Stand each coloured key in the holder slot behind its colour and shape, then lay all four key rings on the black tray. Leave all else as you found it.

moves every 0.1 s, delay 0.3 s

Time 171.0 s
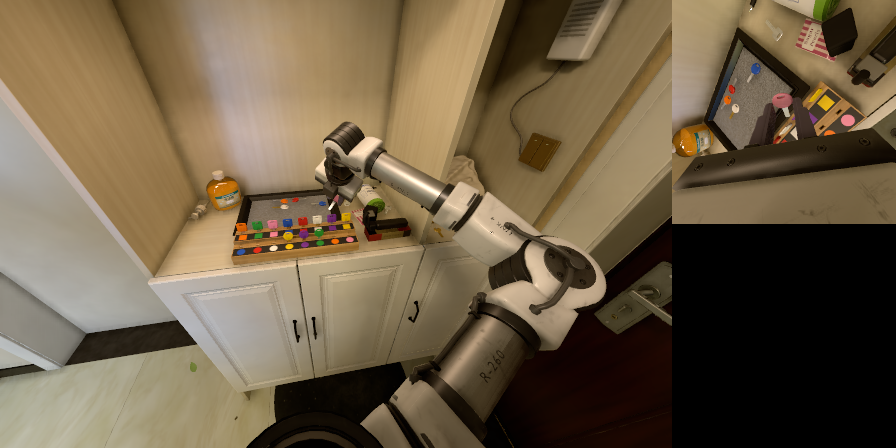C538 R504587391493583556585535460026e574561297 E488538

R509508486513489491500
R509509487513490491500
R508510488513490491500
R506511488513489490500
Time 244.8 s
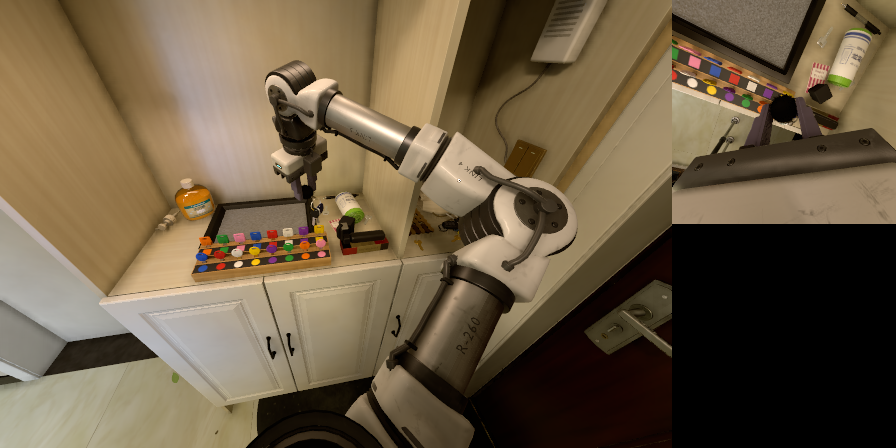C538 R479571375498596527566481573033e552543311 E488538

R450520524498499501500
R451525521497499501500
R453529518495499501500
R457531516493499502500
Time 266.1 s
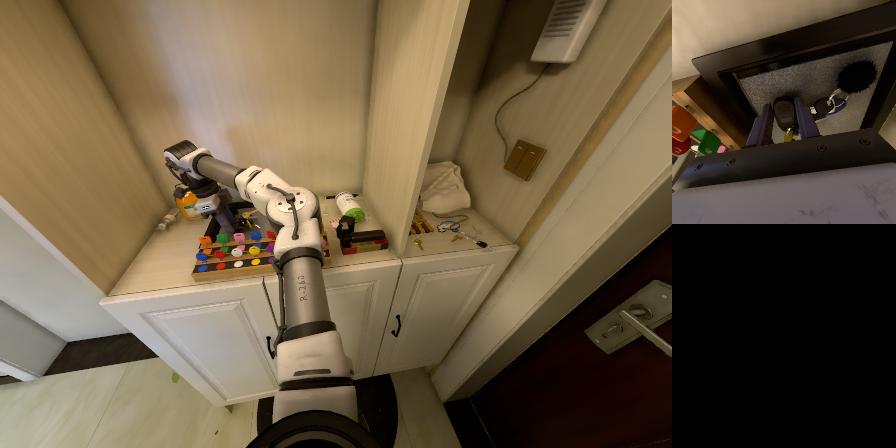C538 R422612389521598504483499599031e485562336 E488538

hold
R500502500500500500510
hold
hold
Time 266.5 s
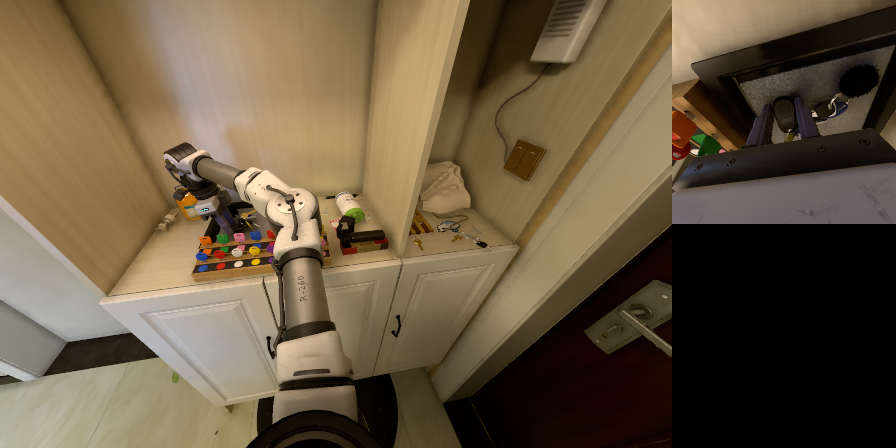C538 R422612389520598504483499599031e485563336 E488538

hold
R501498500
R501494500
R500487500
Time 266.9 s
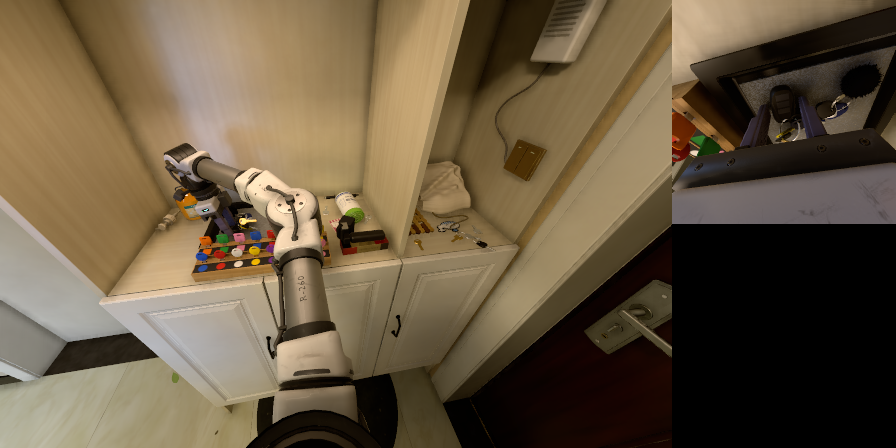C538 R422613389520598504483499599041e485563336 E488538

R499479500
R504474498500501501500
R514473494500503501500
R526474489500505501500
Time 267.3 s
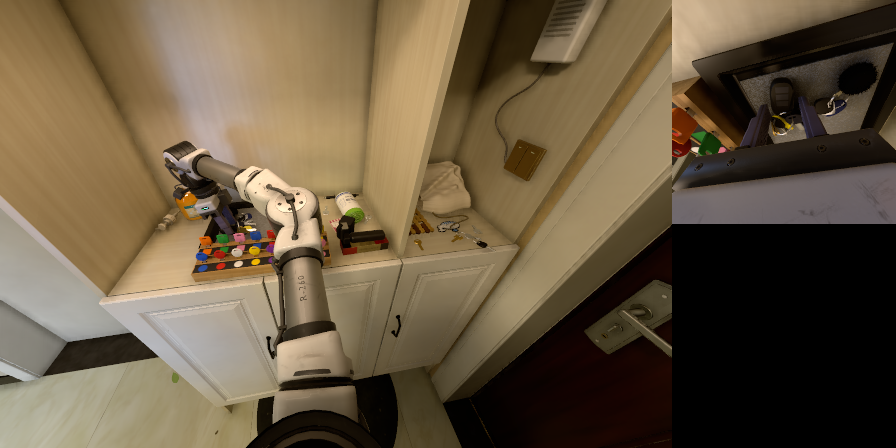C538 R422609389520598504483499599041e484560335 E488538

R536477484500508501500
R545481480500509501496
R550485477500510501500e560491495
R553488476500510502500
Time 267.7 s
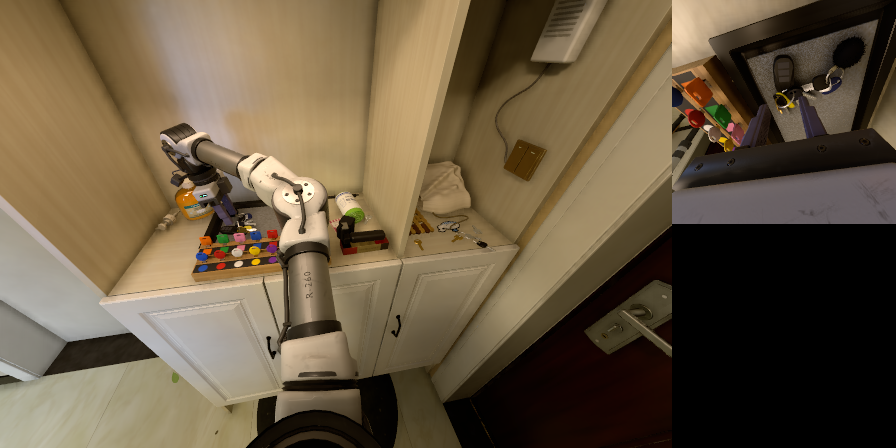C538 R429599386519598504488499599041e496554335 E488538

R554492476500509502500
R554495475500509501500
R554498474500509501500
R554500474500509501500
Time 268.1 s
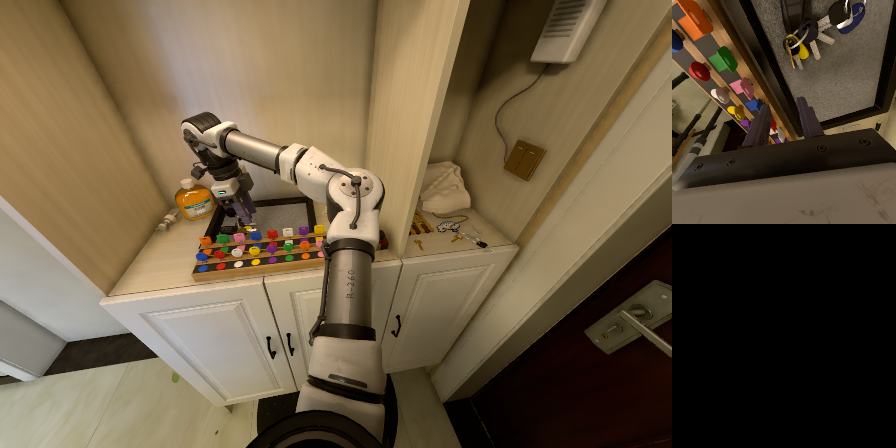C538 R449593377517599502502497600037e521551331 E488538

R554502475500508501500
R554503475500508501500
R555503475499508501500
R555504475499508501500
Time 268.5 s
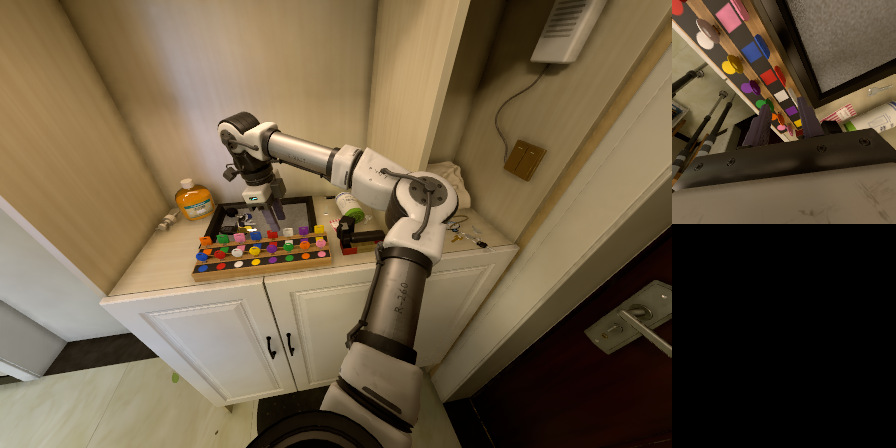C538 R471592366516599502514496599037e543550321 E488538

R554505475500508501500
R554506476500508501500e542502453
R555506476500508502500e537496447
R555506477500508502500e534499446
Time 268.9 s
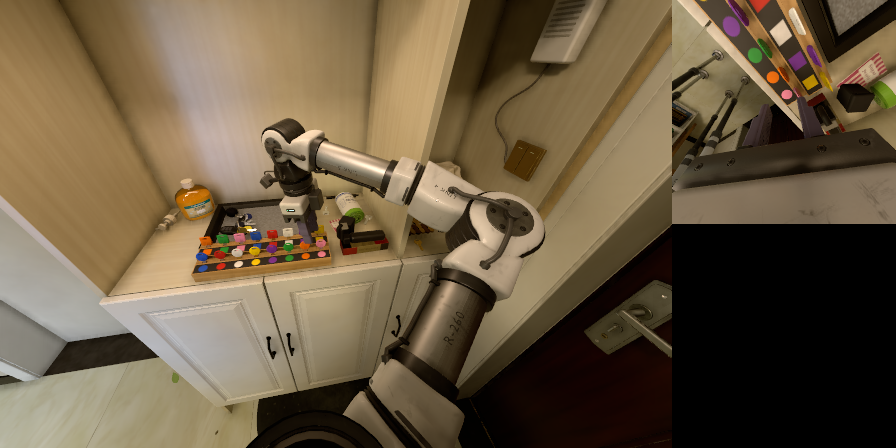C538 R494593356514599500525496597037e563552306 E488538

R555505478500508501500e530507449
R555506479500507501500e526510450
R555506481500508501500e519499445
R556506482500508501500e514496446
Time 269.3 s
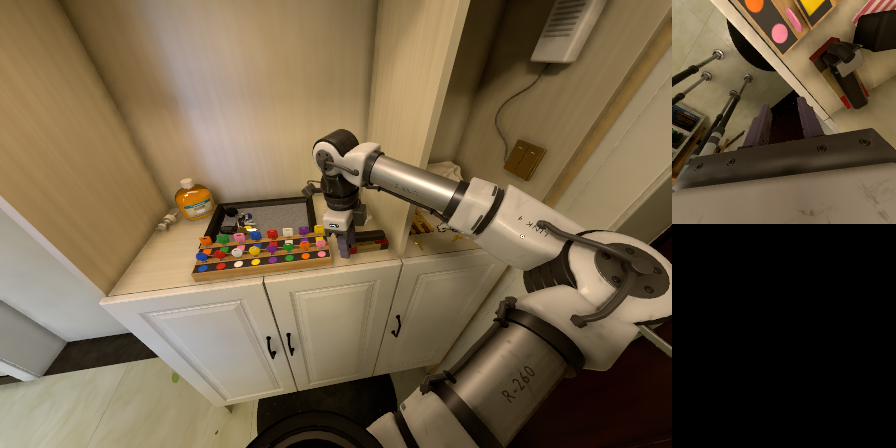C538 R516596347511599500535496593037e577553285 E488538

R557506485500508501500e512505453
R557507489501508501500
R558508493501509501500
R558508498500509501500
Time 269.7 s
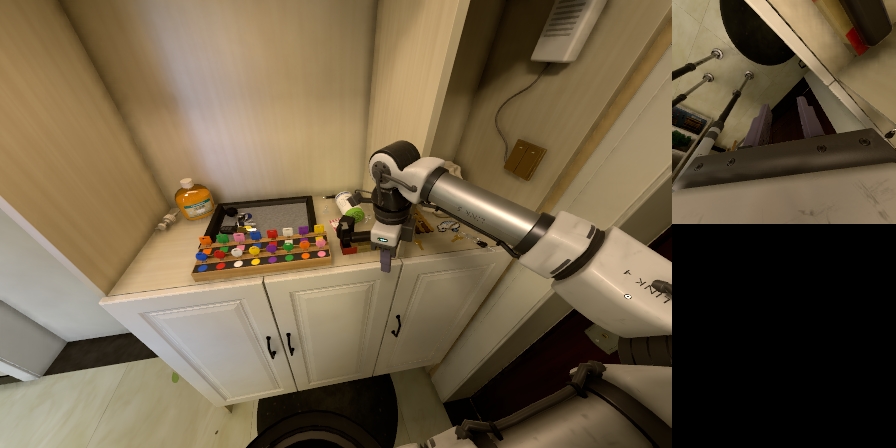C538 R539598339510600499546496589037e585554263 E488538

R557507505500509501500
R555507515501509501500
R553507524501510501500
R550507531501510501500
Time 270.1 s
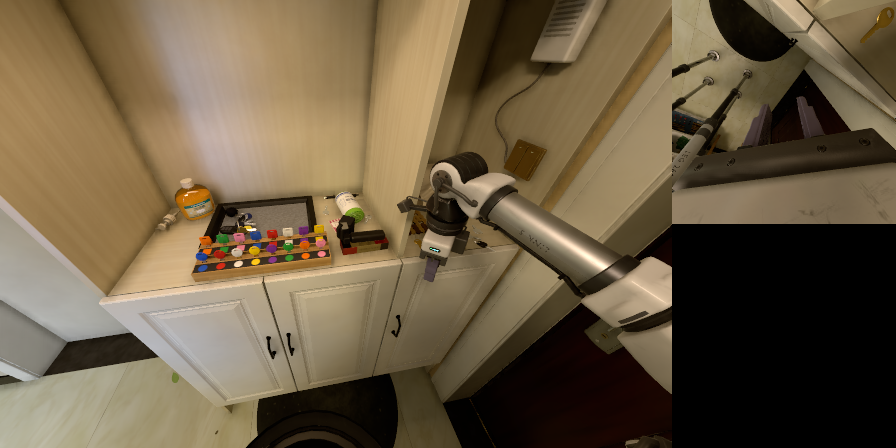C538 R563601337507600499556497583037e587559253 E488538

R547507536501510501500
R544506540501509501500
R541505543501509501500
R538505544501510500500
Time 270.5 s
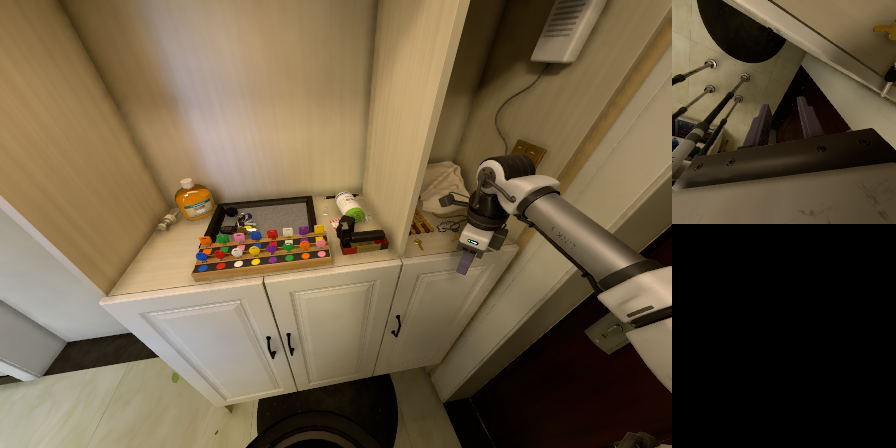C538 R584604347504600499567498574037e587562260 E488538

R534505542501510500500
R529504538502509501500
R523503532502509501500
R516503525501508500500
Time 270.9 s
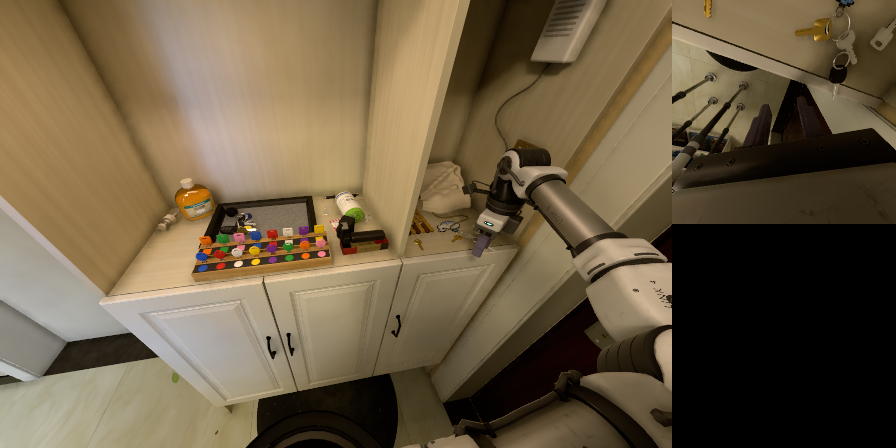C538 R601606363502600499577499564037e583564279 E488538

R511502519501506500500
R506500512
R502500506
hold
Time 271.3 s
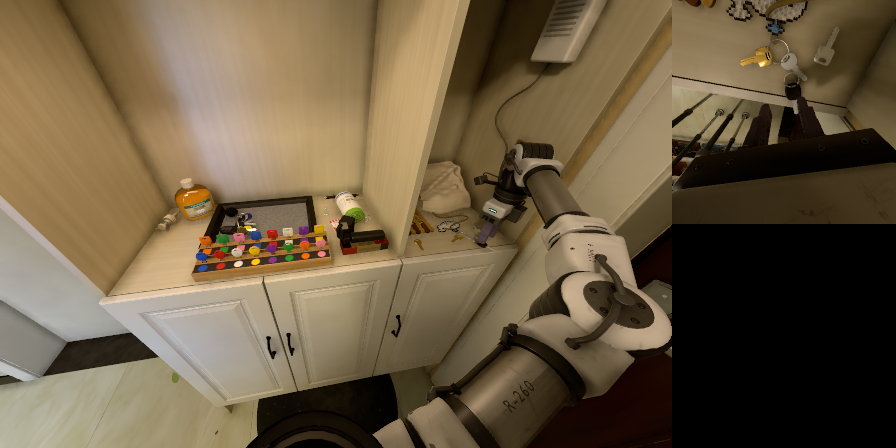C538 R610608375500600500584500554037e577565293 E488538

hold
hold
hold
R501504498500501500500
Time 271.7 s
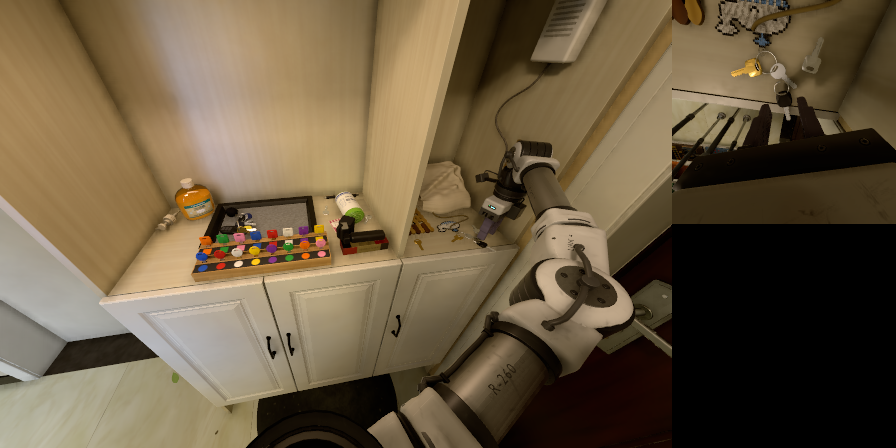C538 R611608377500600500585500553037e576565295 E488538

R501508497
R501512497
R500514498
R500513499
R500510499
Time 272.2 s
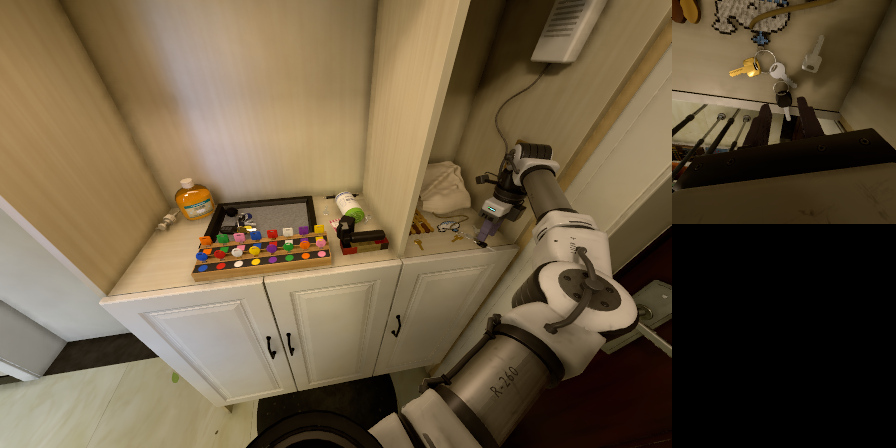C538 R611610376500600500585500552037e577567293 E488538

R500506500
R501504500
R500503500
R500502500
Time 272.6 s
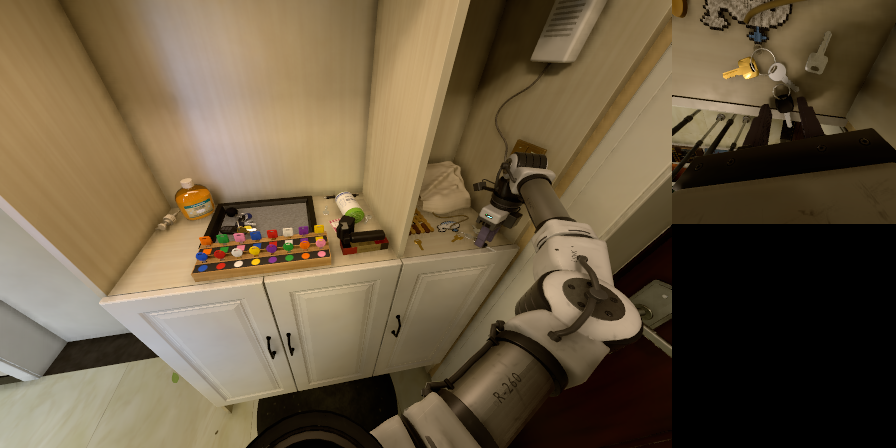C538 R611615376500600500585500552037e578569292 E488538

hold
R500500500500500500463
hold
hold
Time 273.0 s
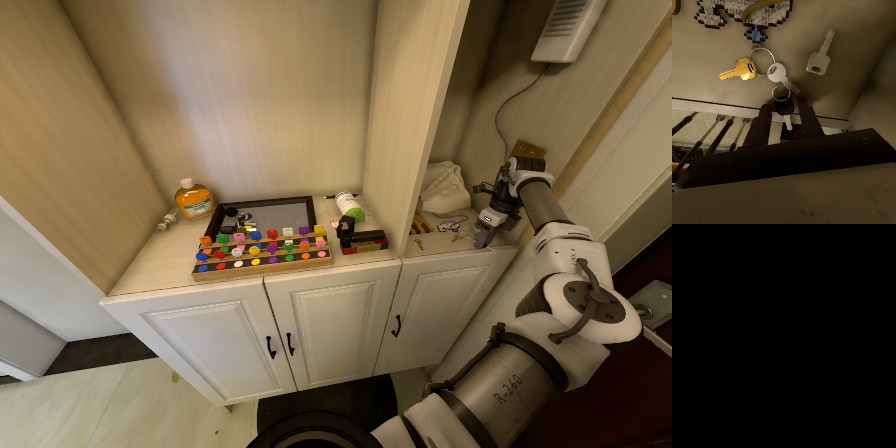C538 R612616376500600500585500552037e578569292 E488538

hold
hold
hold
hold
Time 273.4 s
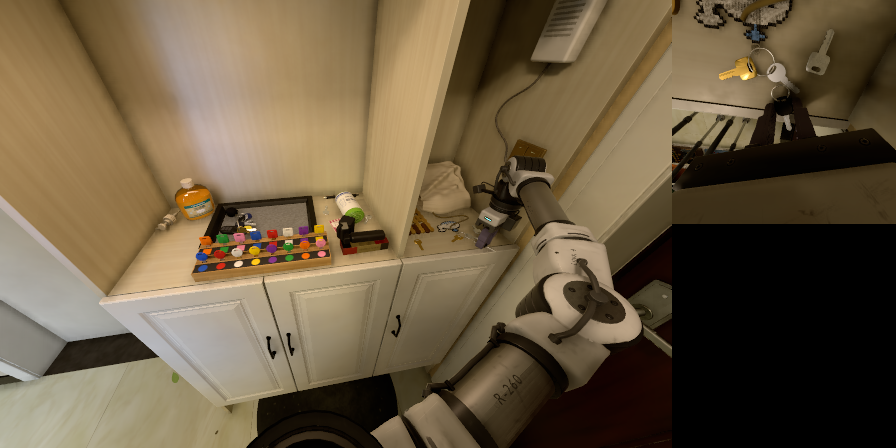C538 R612616376500600500585500552024e578569292 E488538

hold
R500496501
R500491501
R499483501
R499477501
R499471502
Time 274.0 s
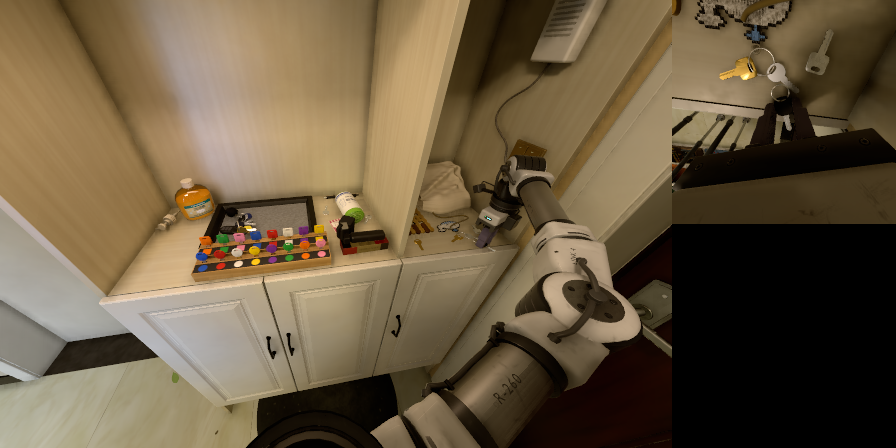C538 R612614376500600500585500552024e578568293 E488538

R500470501
R499475501
R500482500
R500491500
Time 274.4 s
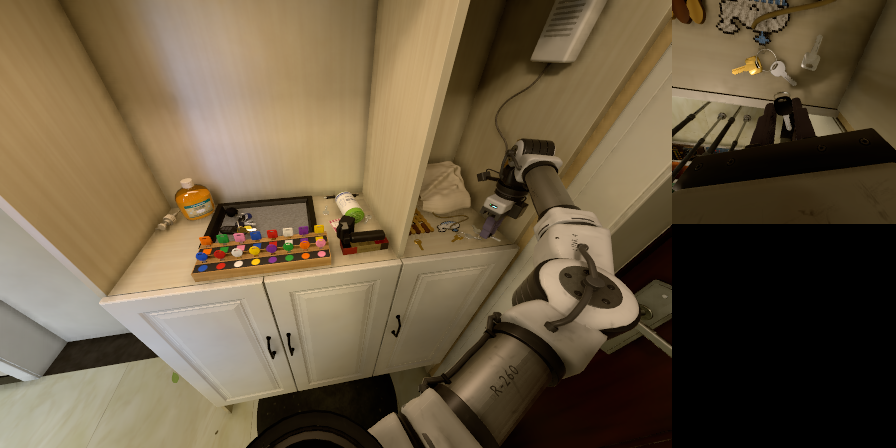C538 R611604377500600501585500552024e575563295 E488538

hold
hold
R498500497
R495499494500499499500
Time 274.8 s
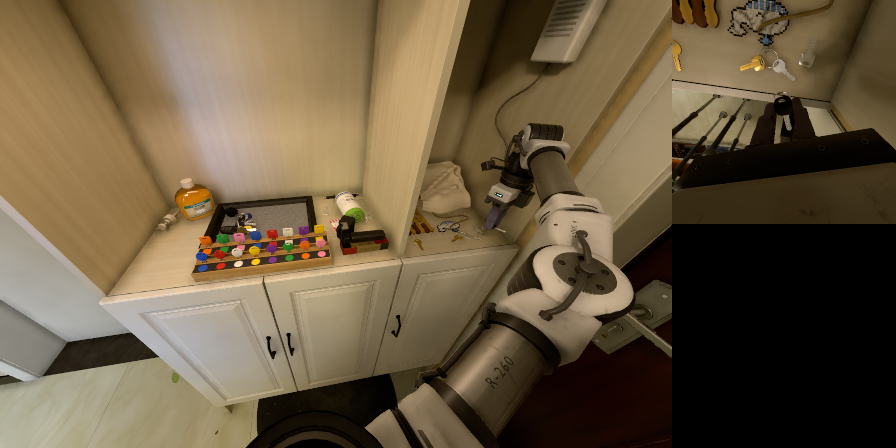C538 R611599377500600500585500552024e574561296 E488538

R490498488500497500500
R485497482500496500500
R479496475500494501500
R473495469500493501500
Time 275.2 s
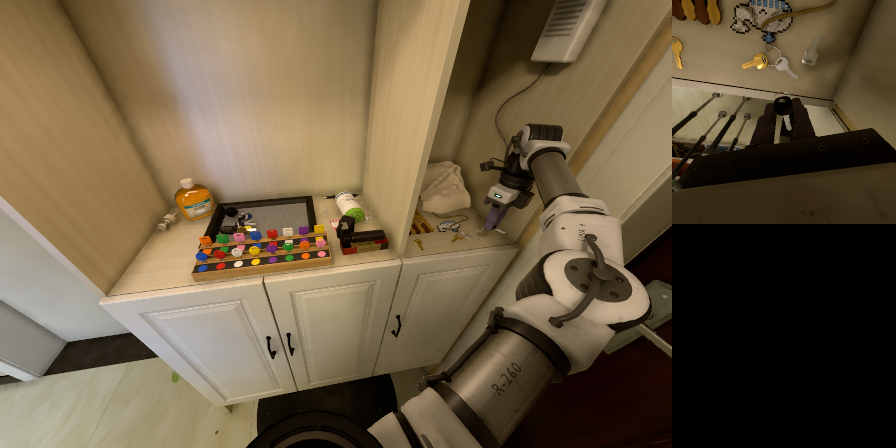C538 R609599374501600500584499554024e577560292 E488538

R467494463500492501500
R462493460500492501500
R459492459499492501500
R457492461499492501500e504490460
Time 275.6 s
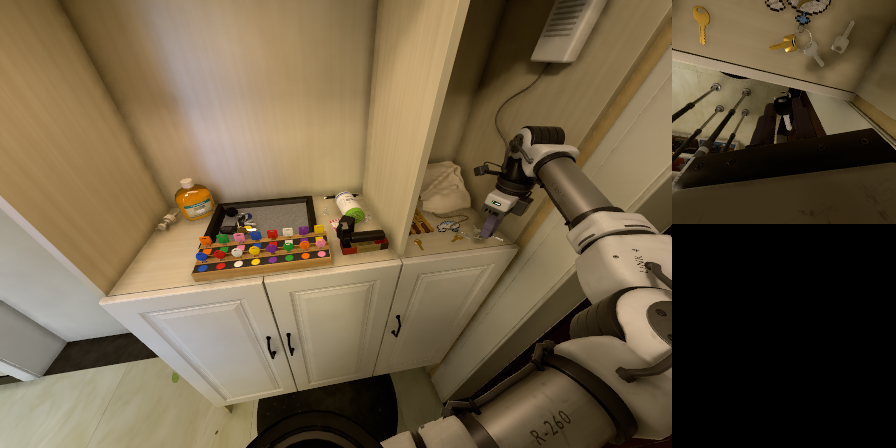C538 R599597362501600501579499561024e583559274 E488538

R454492464499492501500e500483463
R451492467499492501500e498484469
R448492472499492501500
R447492478499492501500
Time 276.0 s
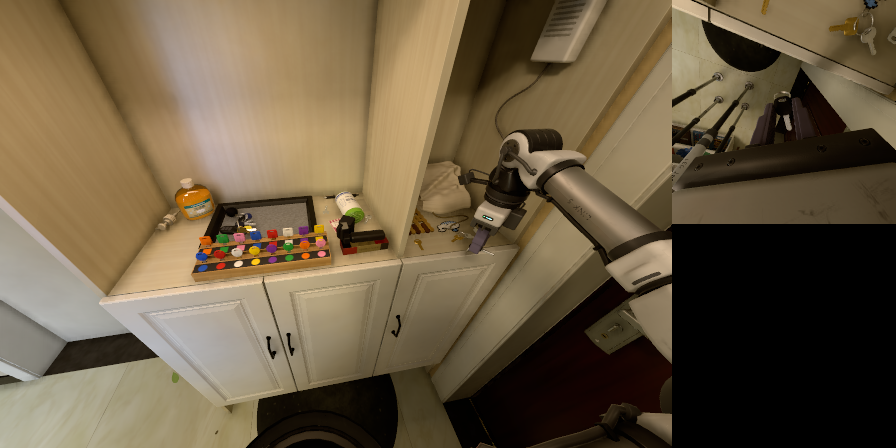C538 R582593346501600501571499570024e586555257 E488538

R445492487500492501500
R442492496500492501500
R441492506500492501500e496494527
R443492513499493501500e494494537
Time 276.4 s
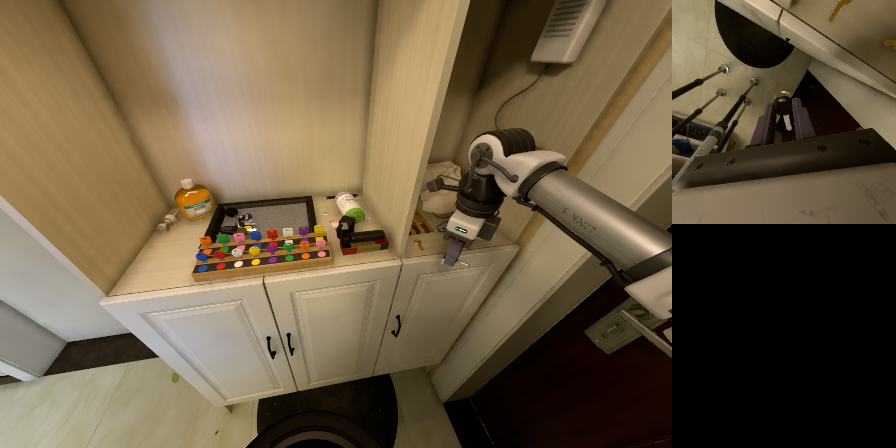C538 R560590337501600501563499578024e585551251 E488538

R445494519500493501500
R446494522500493500500
R447495525500493500500e484494550
R448496527500493500500e481498552
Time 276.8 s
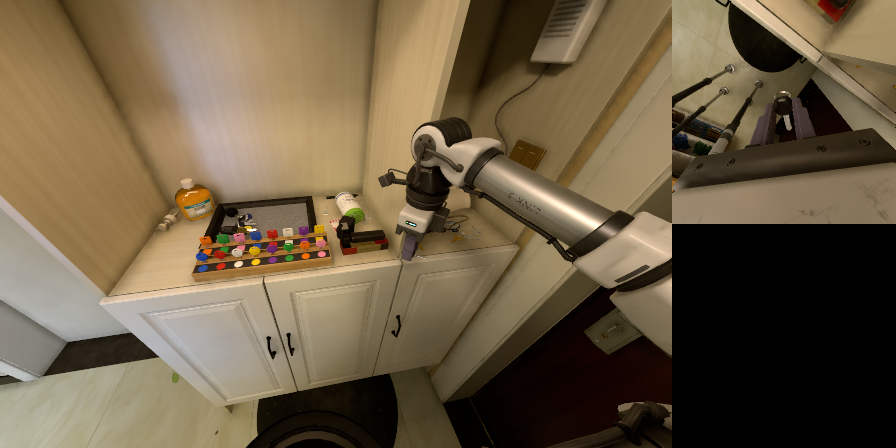C538 R537587341500600500555500584024e582548264 E488538

R449497529500493501500
R449497529501493501500
R449498530501494500500
R450499531501494500500
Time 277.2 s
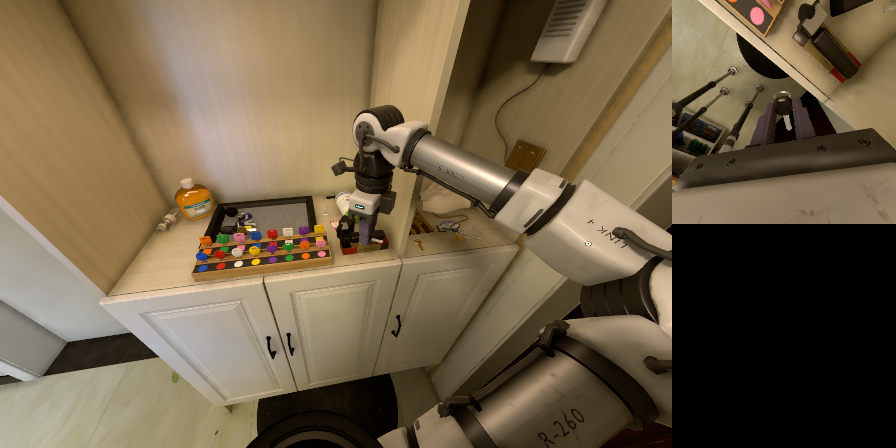C538 R515585352500600500546500589024e574545285 E488538

R451501532501494500500
R451503531501493500500
R451505531500493500500
R451508531500493501500
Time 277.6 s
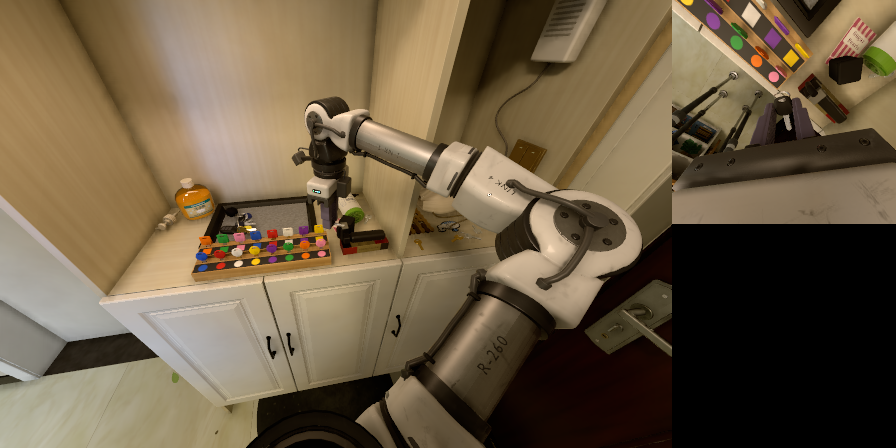C538 R495585364500600500538500593024e560543304 E488538

R452512531501493501500
R453516530501493501500
R454519529501493500500
R455522527501492500500
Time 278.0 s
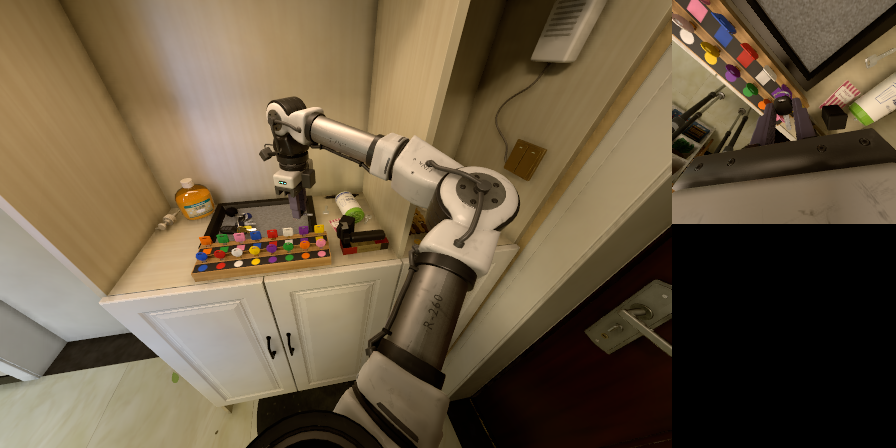C538 R474588377500600500529500596024e543545319 E488538

R458522524501492500500
R463520520501493500500
R470518516501494500500
R480518513501495501500
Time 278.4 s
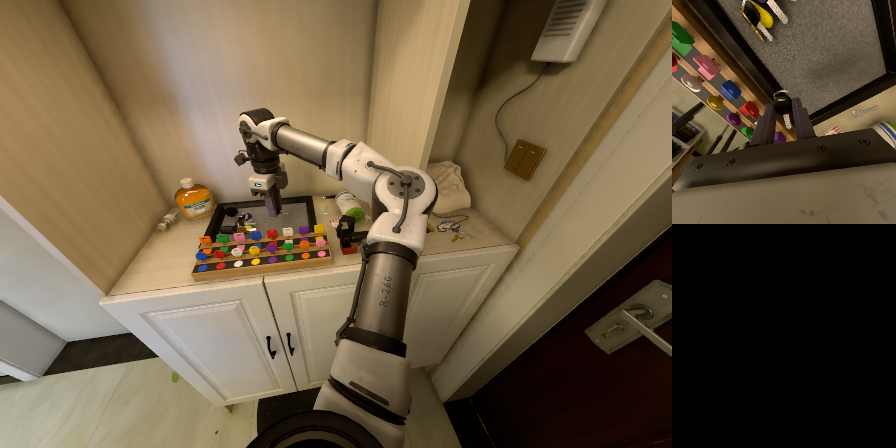C538 R456596387500600500518500598024e525550330 E488538

R493518508500496501500
R506518504500497500500
R515515500
R518511498
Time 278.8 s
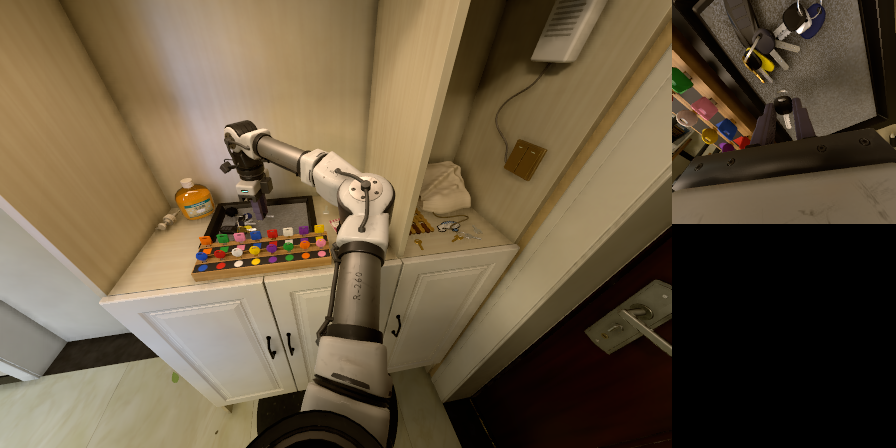C538 R447603393500600501511500599024e516555334 E488538

R518509498
R515510498
R511511499
R507512499
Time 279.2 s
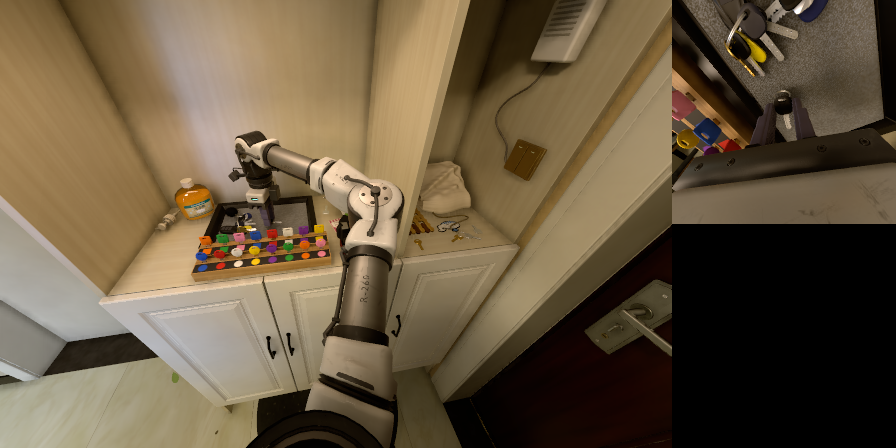C538 R453609392500600501509499600024e522557333 E488538

R504509500
R503506500
hold
R501502500
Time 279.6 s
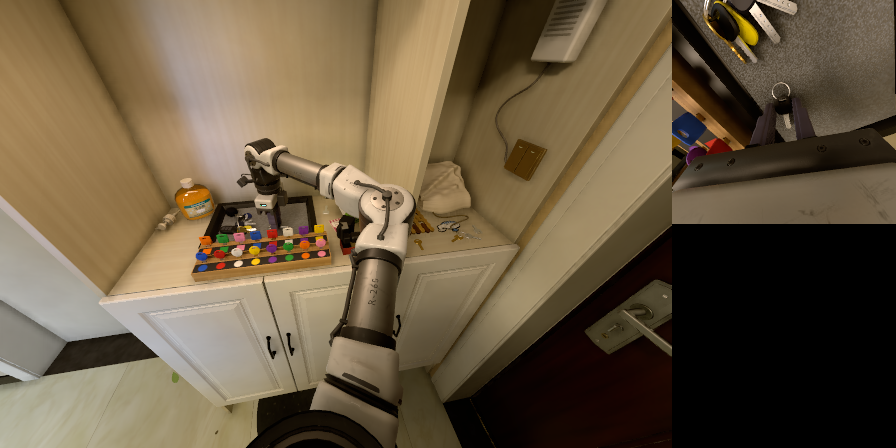C538 R457613392500600501509499600024e525559333 E488538

hold
hold
R500500500500500500510
R500500500500500500509
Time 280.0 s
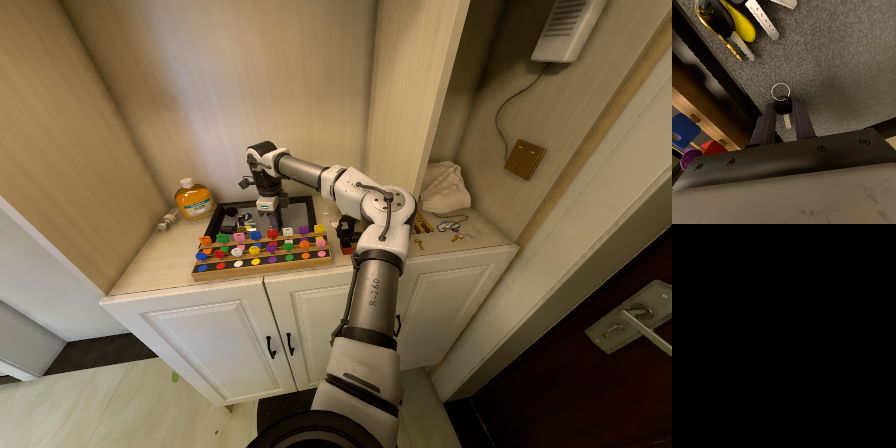C538 R457614392500600501509499600024e526559333 E488538

hold
hold
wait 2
R500498500
R500495500
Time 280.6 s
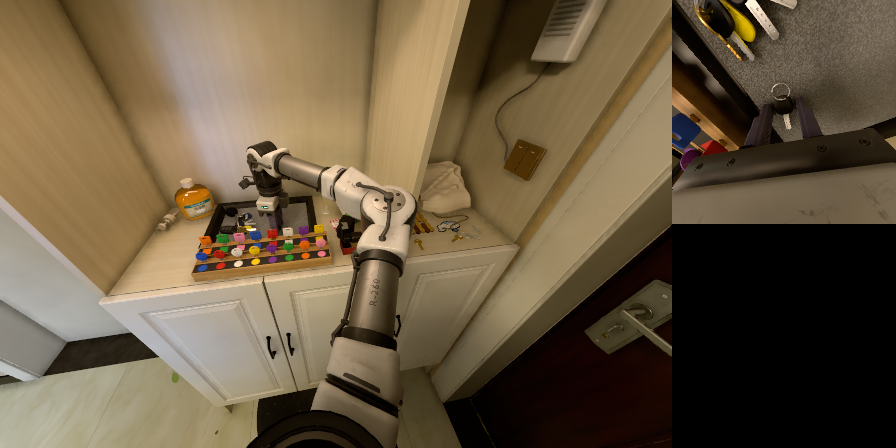C538 R457614392500600501509499600033e526559333 E488538

R500488500
R500481500
R503474497500499500500
R510471493500498500500
R521470486500497500500
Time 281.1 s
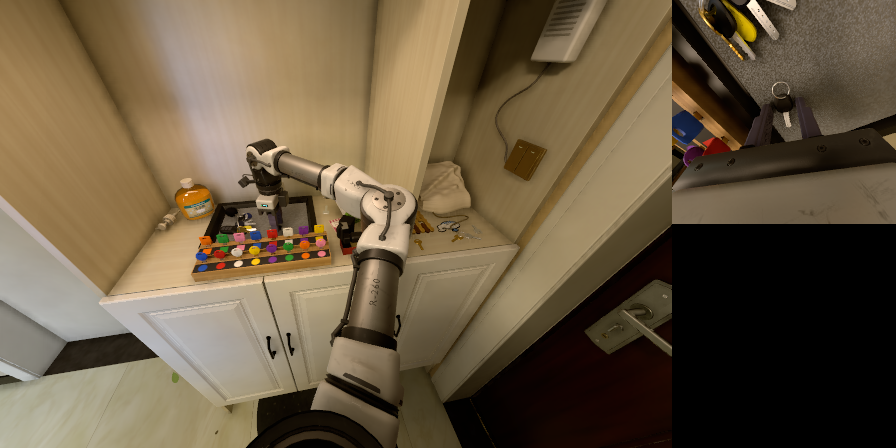C538 R457611392500600501509499600033e525557332 E488538

R530471479500495500500
R537474473500494500500
R542479469499493500500
R545484467499493500500
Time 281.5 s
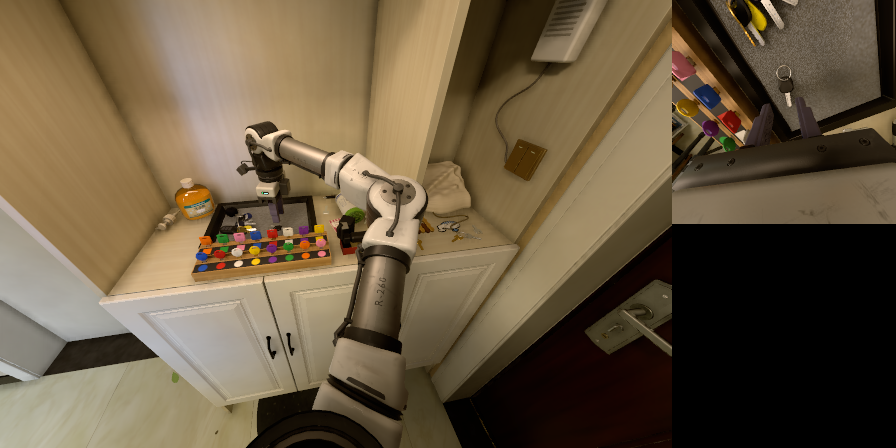C538 R463599388500600501506499600033e533551327 E488538

R546489466499494500500
R547493465499494500500
R547496466499494500500
R548498467499494500500
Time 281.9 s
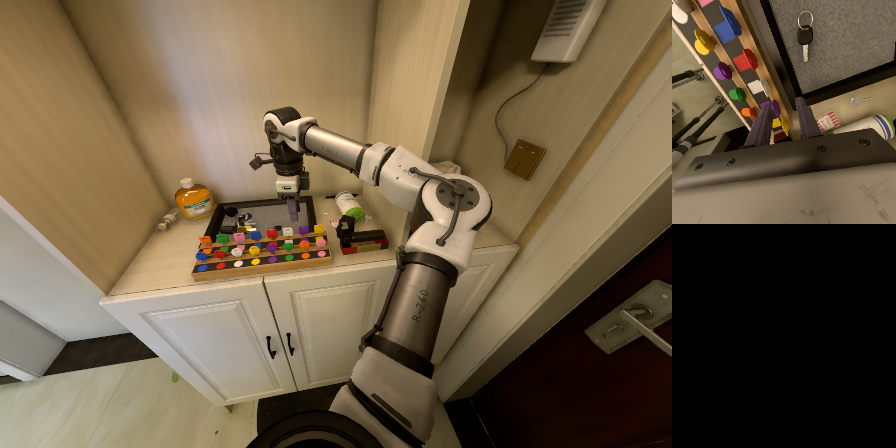C538 R480591376499600501496499600033e551548315 E488538

R549500467499495499500
R550502468499495499500
R550504470500495500500
R552506472500494500500
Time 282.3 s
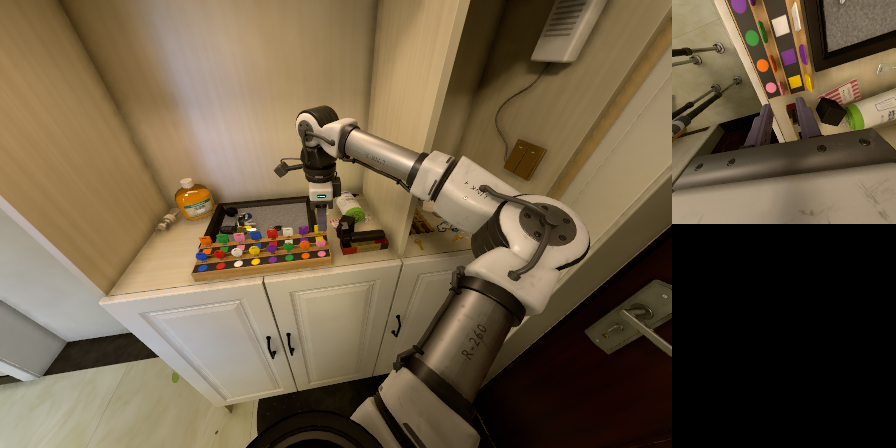C538 R499589362499600501488499599033e567549299 E488538

R553507474499494500500e526513454
R553508478499494500500e519501451
R554509481499494500500e516502452
R555510487499494500500e512505460
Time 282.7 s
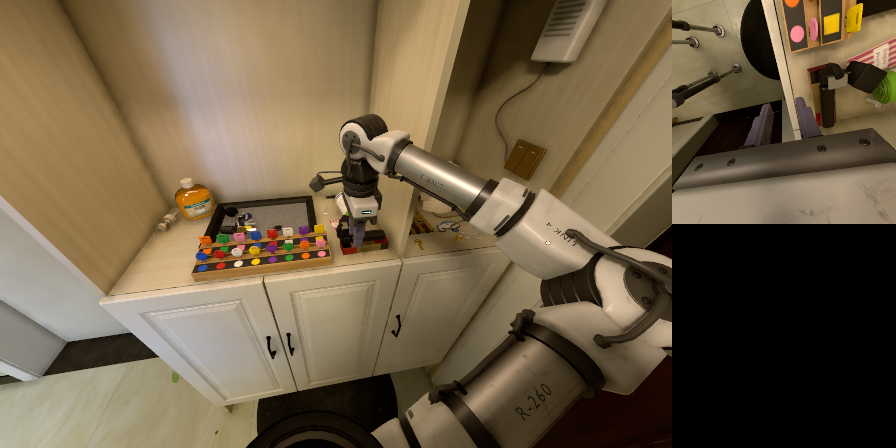C538 R520590350500600502480498598033e580555281 E488538

R556511494499494500500e508502465
R556512504500494499500e504500477
R555512513500494499500
R552512522500494500500
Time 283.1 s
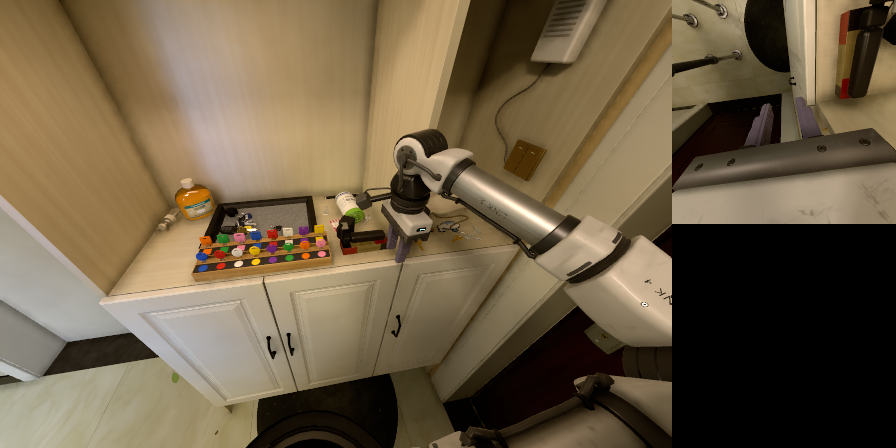C538 R542594343499600500472499596033e585556264 E488538

R549512529500494500500
R545512535500494499500
R543512538500494499500
R540511541501493499500
